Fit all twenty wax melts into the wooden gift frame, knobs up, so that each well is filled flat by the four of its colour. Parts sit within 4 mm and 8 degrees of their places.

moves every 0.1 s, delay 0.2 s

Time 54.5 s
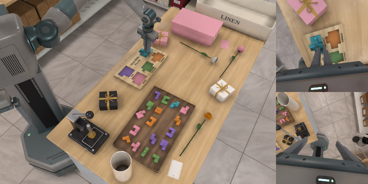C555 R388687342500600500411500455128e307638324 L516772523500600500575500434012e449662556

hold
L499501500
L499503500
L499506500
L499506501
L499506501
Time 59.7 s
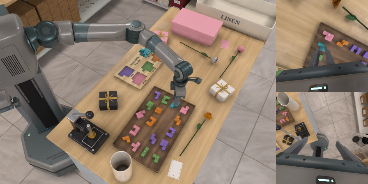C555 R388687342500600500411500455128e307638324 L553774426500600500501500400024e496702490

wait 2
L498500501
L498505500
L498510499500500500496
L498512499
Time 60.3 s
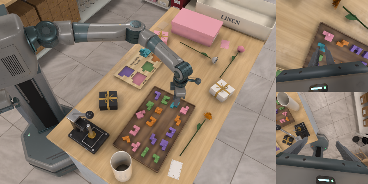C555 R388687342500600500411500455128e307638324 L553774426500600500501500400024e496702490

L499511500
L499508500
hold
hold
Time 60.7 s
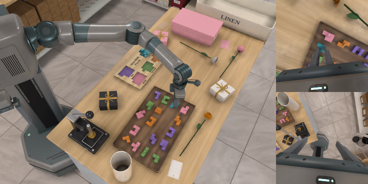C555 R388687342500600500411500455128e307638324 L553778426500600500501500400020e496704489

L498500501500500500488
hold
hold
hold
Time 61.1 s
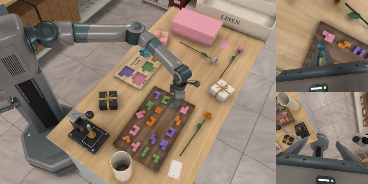C555 R388687342500600500411500455128e307638324 L553779426500600500501500400012e496704489

hold
L499499501501500500495
hold
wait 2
L499492500
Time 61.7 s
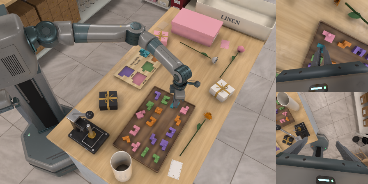C555 R388687342500600500411500455128e307638324 L553779426500600500501500400012e496704489

L498484501
L498470501499503500500
L497459504499507500500
L493450513500513500500
L487449525500519500500
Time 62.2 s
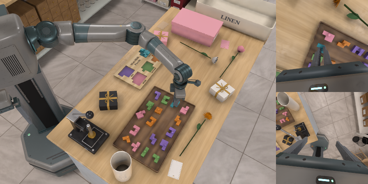C555 R388687342500600500411500455128e307638324 L553774426500600500500500400012e496702490

L480458540500523500500
L475471553500525500500
L471484561500526501500
L469492565500526501500
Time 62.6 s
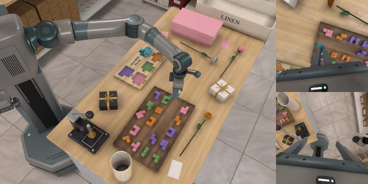C555 R388687342500600500411500455128e307638324 L549760434501600500479500402012e493694502

L468496566500526501500
L468498566500526501500e468461555
L468498566500526501500e466462550
L468499566500525501500e464466547
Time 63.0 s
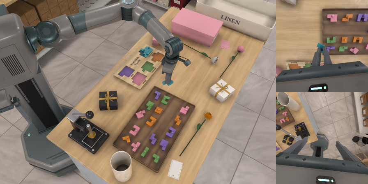C555 R388687342500600500411500455128e307638324 L540757454501600500452500412012e484680522

L468499566500525501500
L468499566500526500500
L469498566500526500500
L468498566500526500500
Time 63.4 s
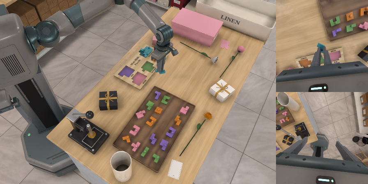C555 R388687342500600500411500455128e307638324 L531757475500600500429500429012e471669538

L468498566500526501500e456484536
L468499565500526501500
L469500565501526500500
L470501564501525500500
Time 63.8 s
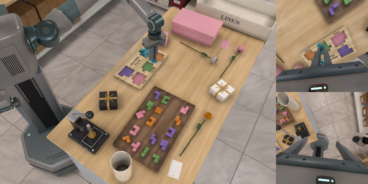C555 R388687342500600500411500455128e307638324 L521757496500600500412500453012e457662550

L471506559501524500500
L475512552500522500500
L480521541500520500500
L486527529500517500500e486514512
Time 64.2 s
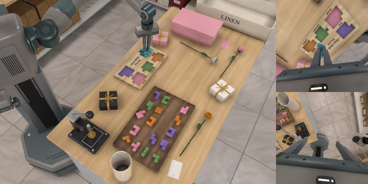C555 R388687342500600500411500455128e307638324 L512758516500600500402500479012e443660559

L491529517501513500500
L495526509501509500500
L497520504
L498514502
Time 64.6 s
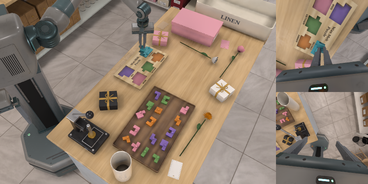C555 R388687342500600500411500455128e307638324 L508767525500600500400500497012e439664562

L498507501500501500500
L498503501
hold
hold
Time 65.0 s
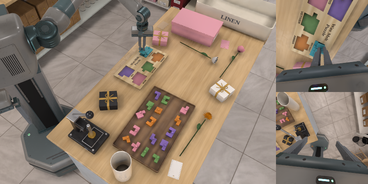C555 R388687342500600500411500455128e307638324 L507772526500600500400500500012e440665562

hold
L499500500
L499502500
L499505501500501500500
L499506501
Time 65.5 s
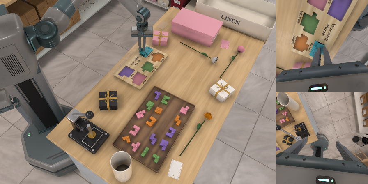C555 R388687342500600500411500455128e307638324 L507772526500600500400500500012e441665562

L499506501
L499506501
L499506501
L499506500
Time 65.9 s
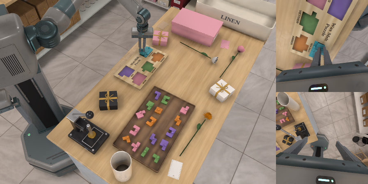C555 R388687342500600500411500455128e307638324 L508775526500600500400500501012e442666561

L499507500
L499507500
L499507500
L498506500
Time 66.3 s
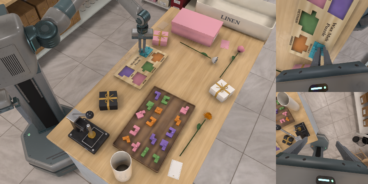C555 R388687342500600500411500455128e307638324 L508777526500600500400500501012e443667561

hold
L498502500
hold
hold
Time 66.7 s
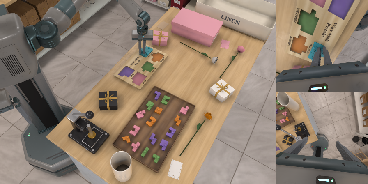C555 R388687342500600500411500455128e307638324 L508779526500600500400500501012e443668561

hold
L499500501500500500510
L499500501500500500508
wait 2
L498495500
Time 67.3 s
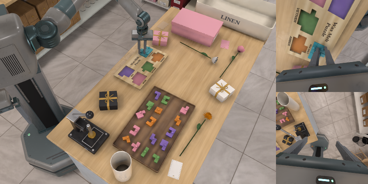C555 R388687342500600500411500455128e307638324 L508779526500600500400500501020e443668561

L498488500
L499478496
L500467489500501500500
L501465474500501500505
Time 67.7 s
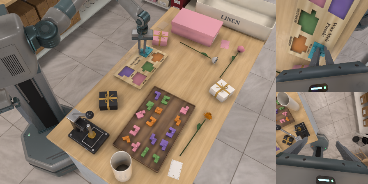C555 R388687342500600500411500455128e307638324 L508776526500600500400500501020e442667561

L503470456
L505480440500502500500
L507490431
L506496427499502500500
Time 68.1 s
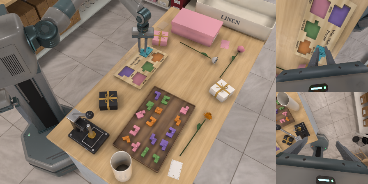C555 R388687342500600500411500455128e307638324 L509767514500600501400500502025e446663558

L506498426
L505499426499502500500
L505499426
L506499426
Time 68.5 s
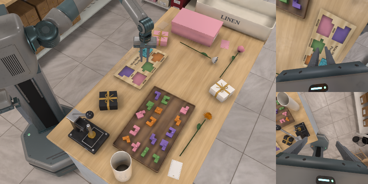C555 R388687342500600500411500455128e307638324 L511766491500600500400500504025e459665549

L506499426500502499500
L506499425
L506499425499502500500
L505499426499502500500
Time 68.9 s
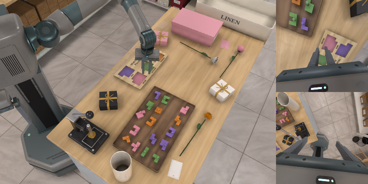C555 R388687342500600500411500455128e307638324 L514766467500600501400500506025e473672537

L506499426
L506499426
L506499426500501499500
L506498426500502499500
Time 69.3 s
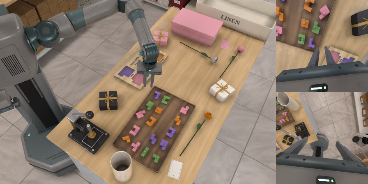C555 R388687342500600500411500455128e307638324 L516766443499600500400499508025e485683521

L505498426
L505499429
L505500434499502500500
L504503442
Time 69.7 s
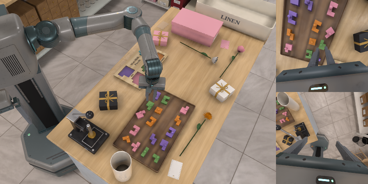C555 R388687342500600500411500455128e307638324 L519766419500600501400500509025e494696500

L503507450
L502512461500501499500
L501516474
L500517486
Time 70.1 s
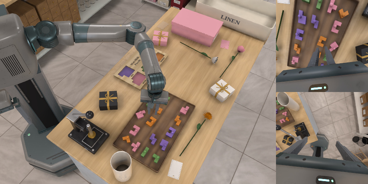C555 R388687342500600500411500455128e307638324 L520768402499600500401499511025e497703484

L500514494
L499509498
L499504500
hold
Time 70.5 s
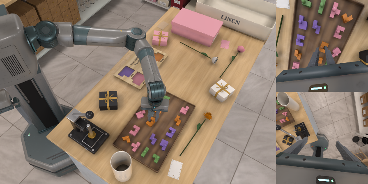C555 R388687342500600500411500455128e307638324 L521773398500600501401500511025e497706480

hold
hold
L498500500
L498504500
L498509500500501500495
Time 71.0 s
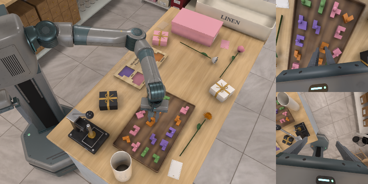C555 R388687342500600500411500455128e307638324 L521774398500600500401500511025e497706480

L498512500
L498512500
L498509500
L498505500
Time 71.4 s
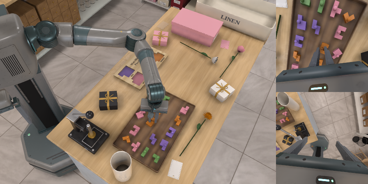C555 R388687342500600500411500455128e307638324 L521777398500600500401500512020e496707480

hold
L499500501500500500488
hold
hold
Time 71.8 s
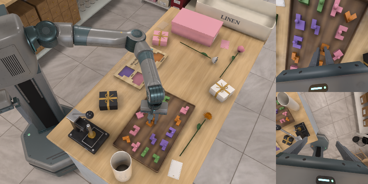C555 R388687342500600500411500455128e307638324 L520779398500600500401500512020e496708480

hold
L498499500500500499495
hold
hold
hold
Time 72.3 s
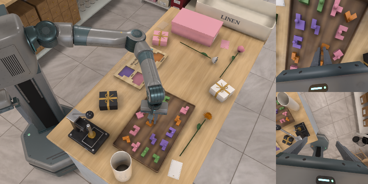C555 R388687342500600500411500455128e307638324 L521779398500600500401500512012e496708480

L499493501
L499485501500499500500
L499472501499497500500
L499461502499495500500
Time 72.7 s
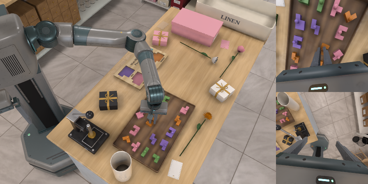C555 R388687342500600500411500455128e307638324 L521778398500600501401500512012e496708480

L500450510500489500500
L501445520500484500500
L503451536500480500500
L506462551500478501500
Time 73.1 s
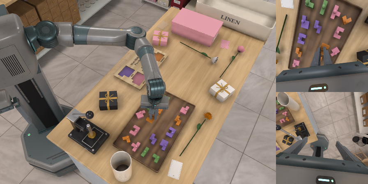C555 R388687342500600500411500455128e307638324 L521764400500600500400500502012e497703482

L507477563500477501500
L508488568500477501500
L508494571501477500500
L508497571501477500500
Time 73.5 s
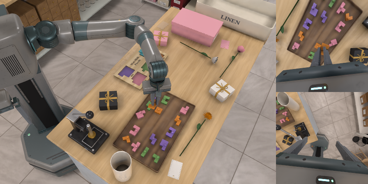C555 R388687342500600500411500455128e307638324 L523755418500600500403500477012e494695498

L509498571500477500500
L509498571500477500500
L509498572500477500500e474470548
L509498572500477500500e474471542
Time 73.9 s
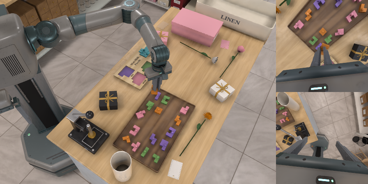C555 R388687342500600500411500455128e307638324 L527755440500600500412500453012e487685517

L509498572500478500500e473473539
L509498572500477500500e472474536
L508498572500477500500e472476533
L509498572500477500500e474481529
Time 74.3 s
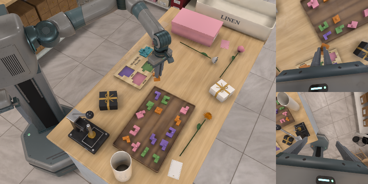C555 R388687342500600500411500455128e307638324 L530755463500600500426500433012e478675531

L509498572501477500500
L509498572501477500500
L509498572501477499500
L508499572501477499500
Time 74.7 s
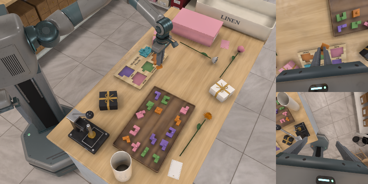C555 R388687342500600500411500455128e307638324 L533755486499600500446499416012e469669540

L508500571500478499500
L508504568500478500500
L507512561500480500500
L506521551501481500500
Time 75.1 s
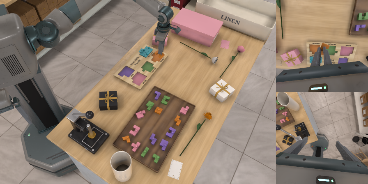C555 R388687342500600500411500455128e307638324 L536755509500600499469499405012e463665546

L504528537501483500500
L502532524501486499500
L501530513501489499500
L499526506500493499500
